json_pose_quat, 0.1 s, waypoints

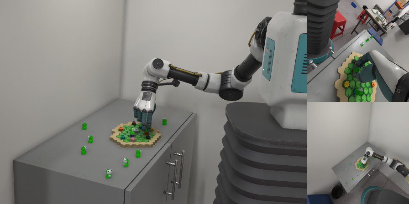R 400 -350 44, 0 0 -100, 16 99 0, 9, tips 15 33 124, 24 56 126, 7 59 125, -10 42 56, -22 42 51. Base. Camera 390 1076 607, 0 -95 -31, -100 -2 7
{"arm": {"position": [0.400, -0.350, 0.044], "rotation": [0.001, 0.081, 0.997, -0.001], "gripper": 0.009, "thumb": [0.015, 0.033, 0.124], "index": [0.024, 0.056, 0.126], "middle": [0.007, 0.059, 0.125], "ring": [-0.010, 0.042, 0.056], "little": [-0.022, 0.042, 0.051]}, "base": [0.000, 0.000, 0.000]}

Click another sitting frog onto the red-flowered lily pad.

{"arm": {"position": [0.400, -0.349, 0.037], "rotation": [-0.001, 0.079, 0.997, 0.002], "gripper": 0.000, "thumb": [0.017, 0.043, 0.122], "index": [0.022, 0.049, 0.124], "middle": [0.006, 0.055, 0.124], "ring": [-0.011, 0.042, 0.056], "little": [-0.021, 0.041, 0.052]}}
